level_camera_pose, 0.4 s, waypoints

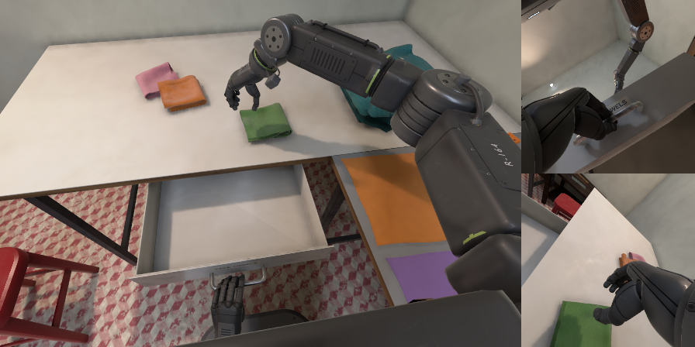R -41 400 497, 7 100 6, -97 5 22, 37, tips 13 15 104, 18 64 105, 3 64 105, -10 65 102, -23 66 92. L -47 589 119, 11 25 96, 4 97 -25, 0, tips 13 -35 104, 18 -42 105, 4 -37 103, -11 -38 103, -23 -41 92. Base. Head -9 54. Camera 1301, 0 81 58, 100 0 0
R490600374507600506403505522037t500500500i500500500m500500500r500500500l500500500 L488647280511525596504597475000t500500500i500500500m500500500r500500500l500500500 B500500500 E500500

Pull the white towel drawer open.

Rl500500501 L489647275511525596504597475000t504473485i498517491m500504497l500502500
